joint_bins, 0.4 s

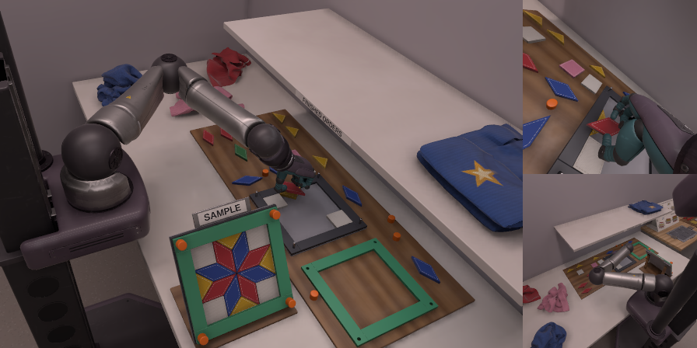R joints -45 88 -87 117 127 81 -80, 528 -51 45, 0 3 -100, 100 8 0, 18, tips 17 24 107, 17 68 108, 6 45 65, -10 42 57, -22 41 52. Torso joints 646. Base. Camera -6 -810 851, 38 67 -64, 89 -45 7

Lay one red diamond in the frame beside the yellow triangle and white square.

134 133 134 128 135 125 127 7 128 128 128 128 128 128 128 128 128 128 128 128 128 128 128 130 128 128 128
